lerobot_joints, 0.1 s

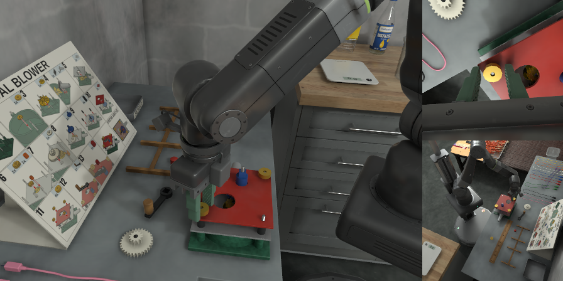R joints -54 37 95 0 48 51, 378 329 101, 0 0 -100, 5 -100 0, 35. Torso joints 472. Base. Camera 145 662 514, 46 -70 -55, -82 -57 3
{"j1.pos": -54.1, "j2.pos": 37.4, "j3.pos": 95.1, "j4.pos": 0.0, "j5.pos": 47.7, "j6.pos": 51.4, "grip.pos": 32, "t1.pos": 472.5, "forward.pos": 0.0, "left.pos": 0.0, "turn_left.pos": 0.0}

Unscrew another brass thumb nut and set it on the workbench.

{"j1.pos": -54.0, "j2.pos": 37.3, "j3.pos": 95.2, "j4.pos": 0.2, "j5.pos": 47.7, "j6.pos": 79.2, "grip.pos": 32, "t1.pos": 472.5, "forward.pos": -0.1, "left.pos": -0.1, "turn_left.pos": 0.0}
